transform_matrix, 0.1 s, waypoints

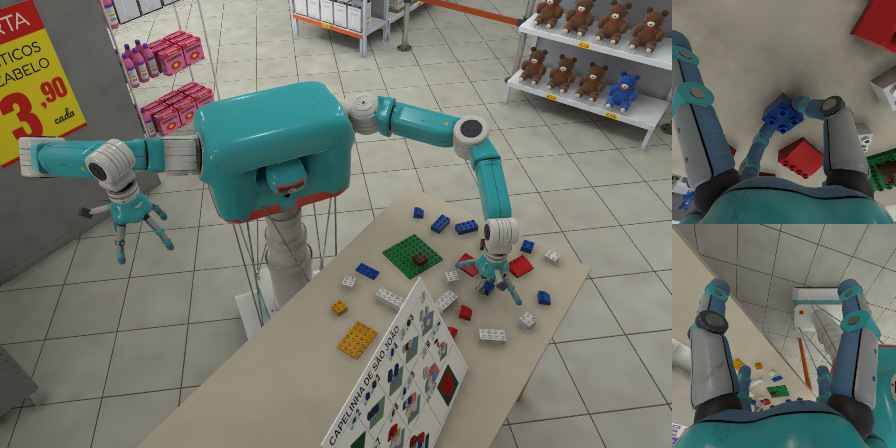R 327 -393 326, 0 0 -100, -70 71 0, 126, tips 0 -73 123, 72 0 123, 0 72 123, -72 0 123. L 559 421 18, 0 1 -100, 41 -91 -1, 31, tips 0 21 123, 96 0 109, 0 -23 123, -96 0 109. Base. Camera 1241 -261 1137, -67 24 -70, 37 93 -3
right matrix: -0.711 -0.703 -0.002 0.327 -0.703 0.711 0.004 -0.393 -0.001 0.005 -1.000 0.326; gripper: 0.126; thumb: 0.000 -0.073 0.123; index: 0.072 0.000 0.123; middle: 0.000 0.072 0.123; ring: -0.072 0.000 0.123
left matrix: 0.912 0.411 0.003 0.559 0.411 -0.912 0.007 0.421 0.006 -0.006 -1.000 0.018; gripper: 0.031; thumb: 0.000 0.021 0.123; index: 0.096 0.000 0.109; middle: 0.000 -0.023 0.123; ring: -0.096 0.000 0.109
base: 0.000 0.000 0.000

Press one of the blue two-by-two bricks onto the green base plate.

right matrix: -0.705 -0.710 0.002 0.328 -0.710 0.705 0.000 -0.394 -0.002 -0.001 -1.000 0.326
left matrix: 0.908 0.418 0.002 0.559 0.418 -0.908 0.009 0.421 0.006 -0.008 -1.000 0.028; gripper: 0.013; thumb: 0.000 0.010 0.119; index: 0.095 0.000 0.110; middle: 0.000 -0.009 0.117; ring: -0.094 0.000 0.110
base: 0.000 0.000 -0.001
